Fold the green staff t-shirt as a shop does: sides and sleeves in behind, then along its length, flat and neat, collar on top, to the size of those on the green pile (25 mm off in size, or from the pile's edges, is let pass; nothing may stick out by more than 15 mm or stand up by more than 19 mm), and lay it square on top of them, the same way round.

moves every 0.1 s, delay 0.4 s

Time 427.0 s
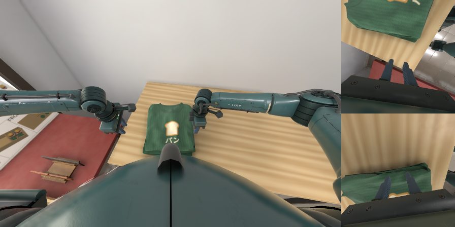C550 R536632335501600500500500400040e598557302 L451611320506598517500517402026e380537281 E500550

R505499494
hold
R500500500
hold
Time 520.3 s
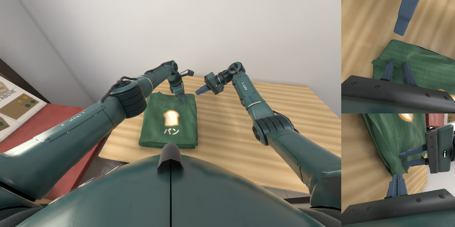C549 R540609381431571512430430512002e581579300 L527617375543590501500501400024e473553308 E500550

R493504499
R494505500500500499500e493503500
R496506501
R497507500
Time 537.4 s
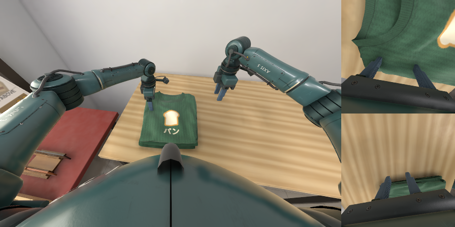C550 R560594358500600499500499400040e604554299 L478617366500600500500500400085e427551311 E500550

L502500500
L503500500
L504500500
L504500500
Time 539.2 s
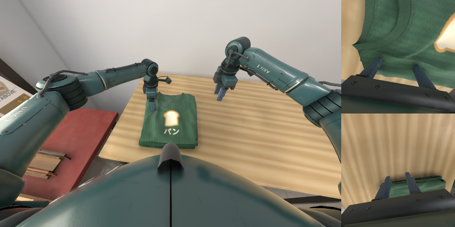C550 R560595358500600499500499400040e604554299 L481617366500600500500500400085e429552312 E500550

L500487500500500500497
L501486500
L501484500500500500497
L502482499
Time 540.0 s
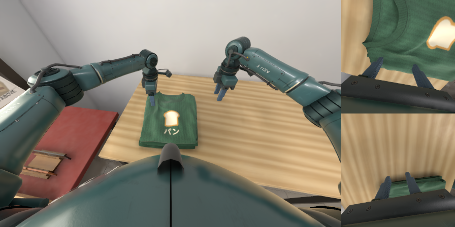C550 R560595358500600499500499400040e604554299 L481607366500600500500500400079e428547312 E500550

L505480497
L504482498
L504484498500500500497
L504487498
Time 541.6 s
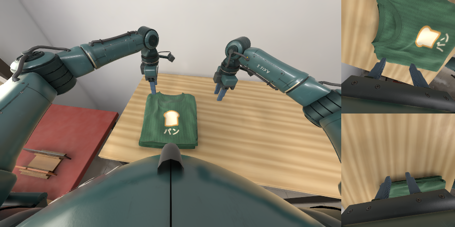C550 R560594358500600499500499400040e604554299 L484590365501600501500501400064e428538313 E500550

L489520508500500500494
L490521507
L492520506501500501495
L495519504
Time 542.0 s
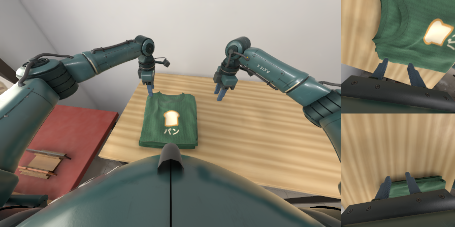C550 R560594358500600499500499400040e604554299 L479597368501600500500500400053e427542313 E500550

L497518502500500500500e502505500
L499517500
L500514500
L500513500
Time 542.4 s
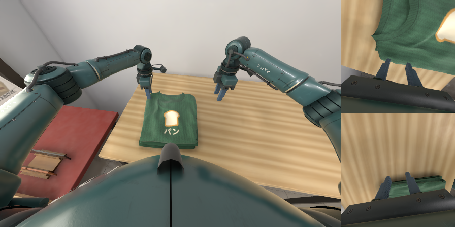C550 R560594358500600499500499400040e604554299 L475606372500600501500501400042e427546312 E500550

L500512500
L500510500
L499508500
L499506500
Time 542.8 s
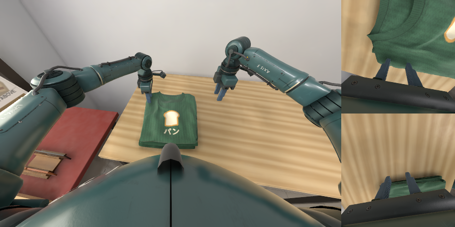C550 R560594358500600499500499400040e604554299 L475614372500600500500500400042e428549312 E500550

L500505500
hold
hold
hold
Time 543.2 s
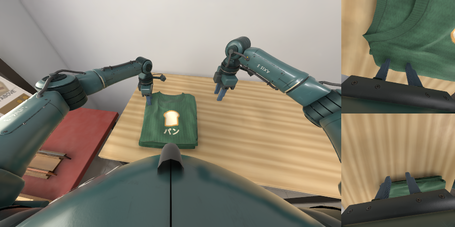C550 R560594358500600499500499400040e604554299 L475618372501600500500500400042e429551312 E500550

hold
L501500500
L502500500
L503501500
L503501500
L504500500
L504500500
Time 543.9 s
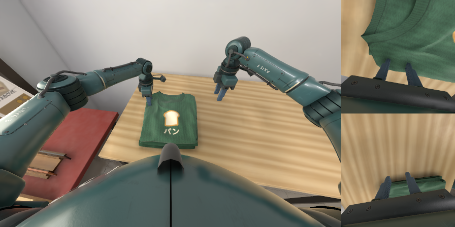C549 R560594358500600499500499400040e604554299 L475618372501600500500500400042e429552312 E500550

hold
L502501500
hold
hold
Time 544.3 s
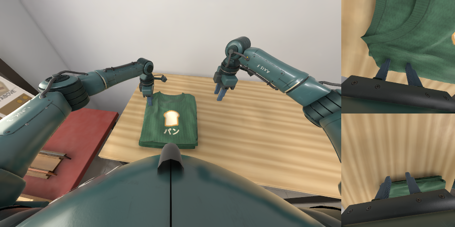C549 R560594358500600499500499400040e604554299 L476618372500600500500500400042e430552312 E500550

hold
hold
hold
hold
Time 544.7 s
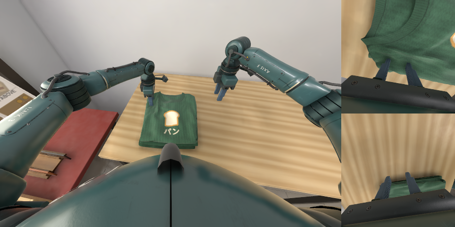C549 R560594358500600499500499400040e604554299 L477619372500600500500500400042e431552312 E500550

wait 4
L500498501
L501496501
L501494500
L500493499
L499491500
L500489500
L500487500
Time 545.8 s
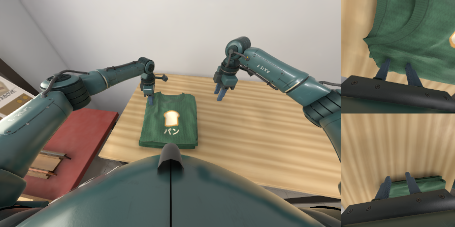C550 R560594358500600499500499400040e604554299 L477617372501600500500500400042e431552312 E500550

L500485500500500500503
L501484500
L503483499500500500505
L506481498
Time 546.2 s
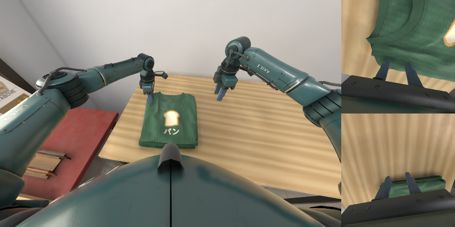C550 R560594358500600499500499400040e604554299 L477613372500600501500501400042e430550312 E500550

L508481497500500500503e501488501
L511480495e503488502
L512480494500500500504e504490502
L514481494e504490501
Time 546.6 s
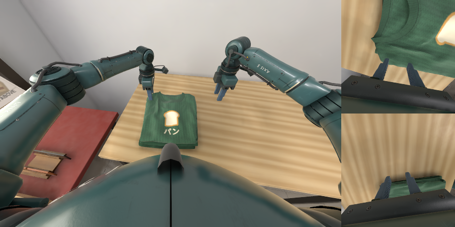C550 R560594358500600499500499400040e604554299 L477607372500600501500501400049e429547313 E500550

L513482494
L512483495
L512485495499500500504
L510488495
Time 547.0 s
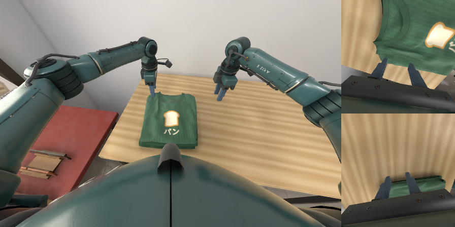C550 R560595358500600499500499400040e604554299 L482598370500600501500501400056e430542313 E500550

L508490497
L504495498
hold
L500500500
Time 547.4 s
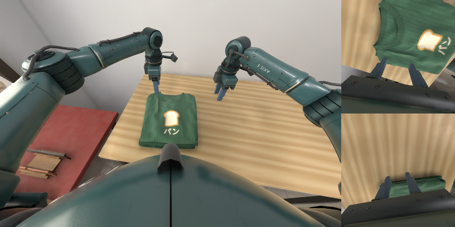C549 R560594358500600499500499400040e604554299 L488590367500600500500500400060e433538314 E500550

hold
L500501500500500500497
L500505500
L499509499500500500496
L498512498
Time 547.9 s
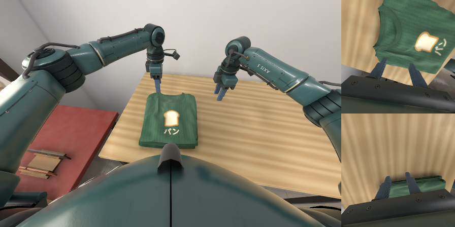C550 R560594358500600499500499400040e604554299 L489588366500600500500500400060e434537314 E500550

L498514498500500500496
L498517498
L498519498501500500494
L498520497
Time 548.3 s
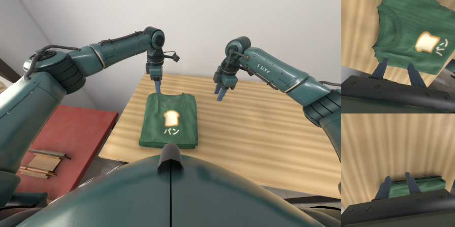C550 R560594358500600499500499400040e603554299 L489590366500600500500500400054e434538314 E500550

L498521497500500500494
L498521498
L498520499500500500496e500506500
L499518499
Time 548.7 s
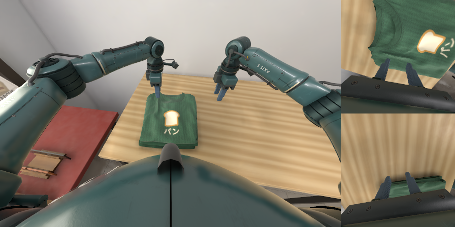C550 R560594358500600499500499400040e603554299 L488597365500600501500501400044e432542313 E500550

L499517499
L500517499
L500515500
L500512500
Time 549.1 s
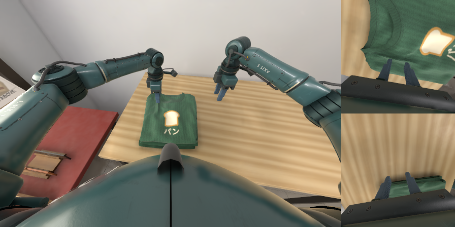C550 R560594358500600499500499400040e604554299 L488607364500600501500501400034e431546313 E500550

L500511500
L500509500
L500508500
L500506500
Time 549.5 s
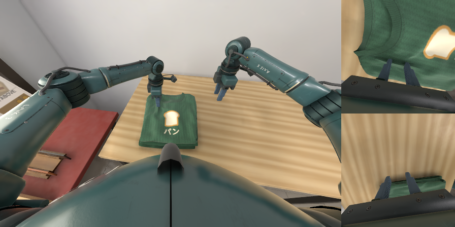C550 R560594358500600499500499400040e603554299 L488614364500600500500500400034e431550313 E500550

L500505500
hold
hold
hold
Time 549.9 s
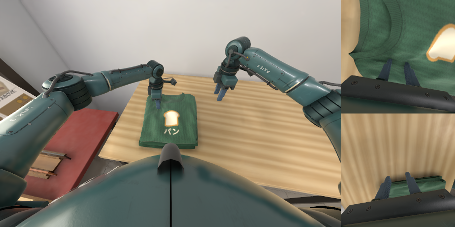C550 R560594358500600499500499400040e604554299 L488618364501600501500501400034e432552312 E500550

L500497500
L500493500
L500490500
L500488500
L501486500
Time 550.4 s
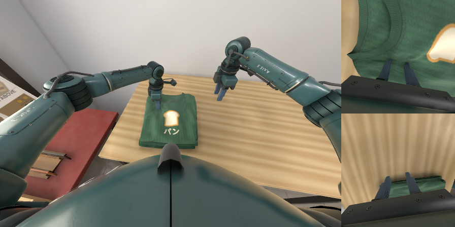C549 R560594358500600499500499400040e604554299 L488618364501600501500501400034e432553312 E500550

L501486500
L500489500
L501493500500500500503
L508497498
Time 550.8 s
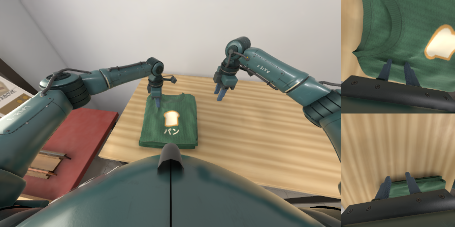C550 R560594358500600499500499400040e604554299 L488614364500600501500501400034e431551312 E500550

L518499494
L529500490e517498502
L535500488500500500503e523497503
L533500490
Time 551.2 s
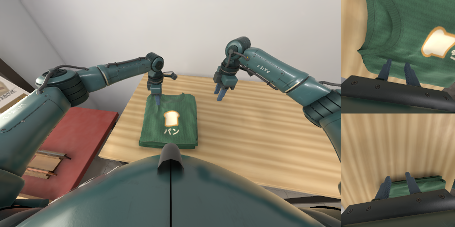C550 R560594358500600499500499400040e604554299 L488610364500600501500501400035e431549313 E500550

L528500491
L516501495
L505503498
L500506500
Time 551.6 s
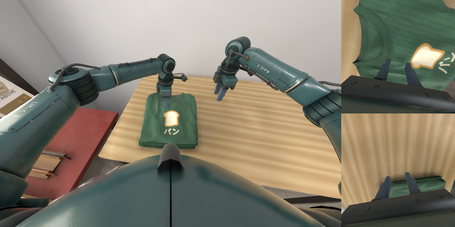C549 R560594358500600499500499400040e603554299 L501610359500600501500501400040e438548314 E500550

L500509500
L500511500
L500511500
L500511500
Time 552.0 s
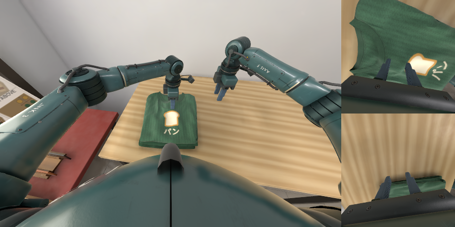C550 R560594358500600499500499400040e604554299 L507610357500600501500501400040e444549314 E500550

L500510500
L500509500
L500507500
L499504500
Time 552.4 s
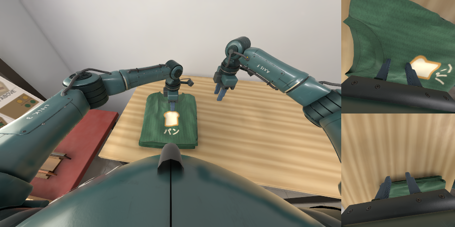C550 R560594358500600499500499400040e604554299 L507614357501600501500501400040e444551314 E500550

L499502500
hold
hold
L500498500
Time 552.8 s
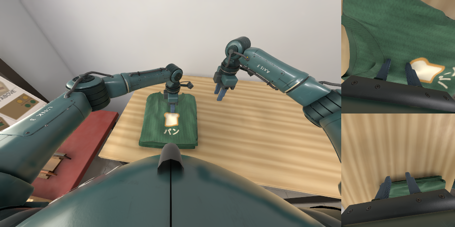C549 R560594358500600499500499400040e604554299 L507618357501600501500501400040e445553313 E500550

L500496500
L500494500
L500492500
L500491500
L500491500
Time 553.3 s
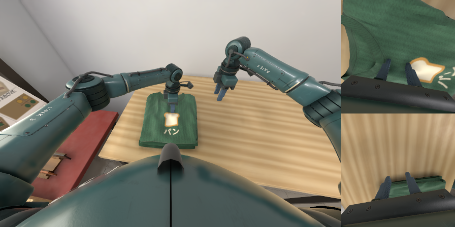C550 R560594358500600499500499400040e604554299 L507618357501600501500501400040e445553313 E500550

L500490500
L501490500
L501491500
L500493500
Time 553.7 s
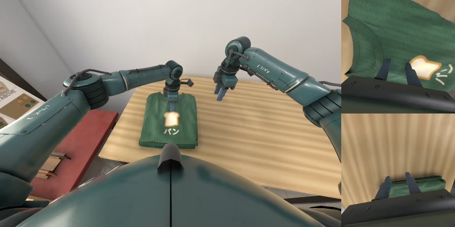C550 R560594358500600499500499400040e604554299 L507614357501600501500501400040e444551313 E500550

L499496499500499500500
L497498496500497500500
L492500487500495500500e484498500
L486500478500494500503e473496499
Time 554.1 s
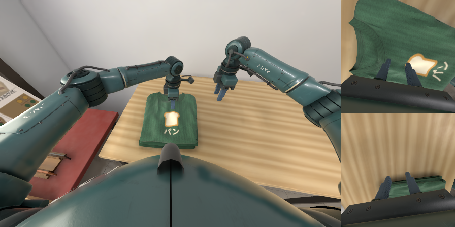C550 R560594358500600499500499400040e604554299 L507610357501600501500501400040e444550314 E500550

L480500469499494500500
L476500463499493500500
L475501461500493500500
L476501462500493501500
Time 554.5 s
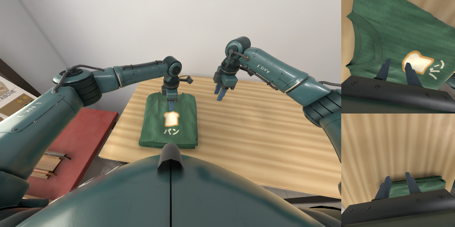C550 R560594358500600499500499400040e603554299 L505610354501600501504501400040e440549314 E500550

L480501467499493501500
L485501475499494500500
L491501486499496500503
L497502496499497500500
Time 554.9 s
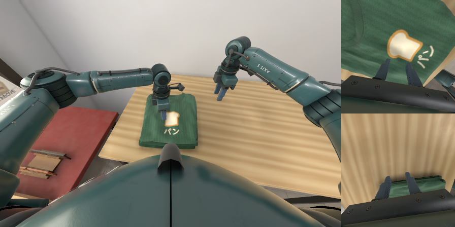C550 R560594358500600499500499400040e604554299 L494609337501600501516501401043e423549311 E500550

L500504500
L500505500
L500507500
L500508500
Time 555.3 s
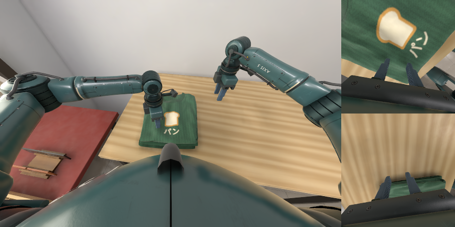C549 R560594358500600499500499400040e604554299 L488610328501600501524501403046e414549308 E500550

L500508500
L500508500
L500508500500500500497
L500508500
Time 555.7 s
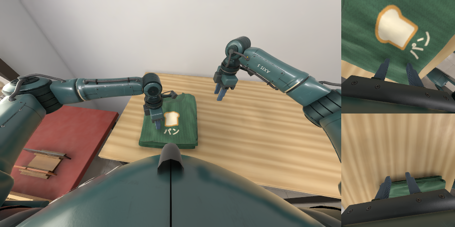C549 R560594358500600499500499400040e604554299 L488612328501600500524500403046e414551307 E500550

L500508500
L499507500
L499506500
L500506500
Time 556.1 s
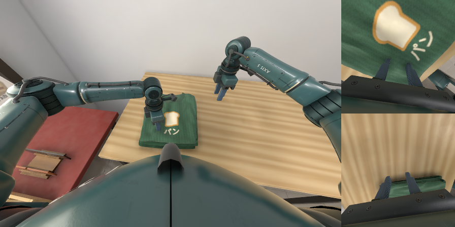C550 R560594358500600499500499400040e604554299 L488615328501600500525500403043e414553307 E500550

L500504500500500501503
L499503500500500501503
hold
L499503500500500500497
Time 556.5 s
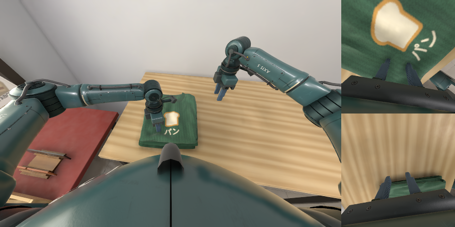C549 R560594358500600500500500400040e604554299 L488618328501600500524500403043e415554307 E500550

hold
L500503500
hold
hold
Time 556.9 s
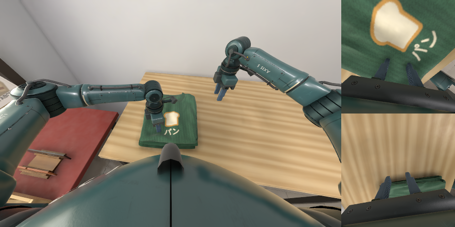C549 R560594358500600500500500400040e603554299 L488618328500600501524501403045e415554307 E500550

L500501500
L500498500499500500503
L500496500
L500494500e499493501
L500492500500500500497
L500490500
L500489500
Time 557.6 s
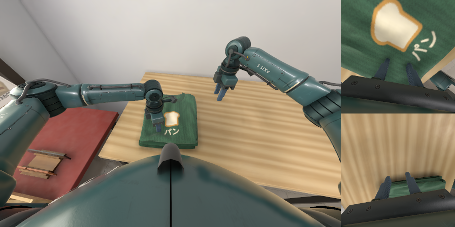C549 R560594358500600499500499400040e604554299 L488618328500600501524501403045e415554307 E500550

L500489500
L500488500
L500487501500501500505
L501487502500502500500
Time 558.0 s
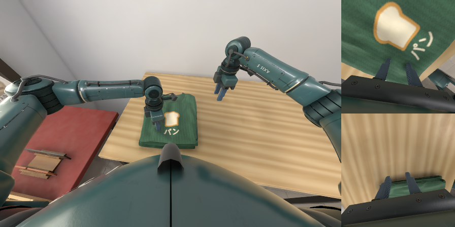C550 R560594358500600499500499400040e604554299 L488614328500600501524501403042e415551307 E500550

L501486504500503499504
L500486508500504499500
L500486512500505500500
L501486515499505500500
